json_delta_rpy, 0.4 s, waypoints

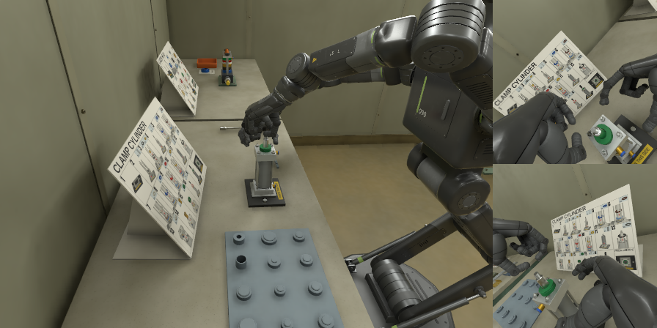R 546 -99 149, -8 90 -44, 99 12 7, 75, tips 15 2 125, 24 92 125, 6 92 125, -10 40 66, -21 39 59. L 566 -11 206, -1 1 -100, -96 28 1, 7, tips 17 -30 106, 18 -60 107, 6 -43 74, -10 -40 66, -21 -39 59. Base. Camera 683 778 614, -9 -85 -53, -100 9 2

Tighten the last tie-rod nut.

{"right": {"position": {"x": -2.8, "y": 35.0, "z": -4.9}, "rotation": {"roll": 5.3, "pitch": 5.0, "yaw": -6.4}, "grip": 0.79, "thumb": {"thumb_x": 0.0, "thumb_y": -0.9, "thumb_z": 0.0}, "index": {"index_x": 0.0, "index_y": 0.5, "index_z": 0.0}, "middle": {"middle_x": 0.0, "middle_y": 0.3, "middle_z": 0.0}, "ring": {"ring_x": 0.3, "ring_y": 0.1, "ring_z": 0.8}, "little": {"little_x": -0.2, "little_y": 0.0, "little_z": 0.8}}, "left": {"position": {"x": -0.2, "y": 0.1, "z": 0.0}, "rotation": {"roll": -0.1, "pitch": 0.0, "yaw": 0.0}, "grip": 0.06, "thumb": {"thumb_x": 0.0, "thumb_y": -2.4, "thumb_z": 1.4}, "index": {"index_x": 0.0, "index_y": -2.0, "index_z": 1.0}, "middle": {"middle_x": 0.0, "middle_y": 0.1, "middle_z": 0.0}, "ring": {"ring_x": 0.0, "ring_y": 0.0, "ring_z": 1.0}, "little": {"little_x": 0.1, "little_y": -0.1, "little_z": -0.2}}, "base": {"forward": -0.1, "left": 0.1, "turn_left": 0.0}}
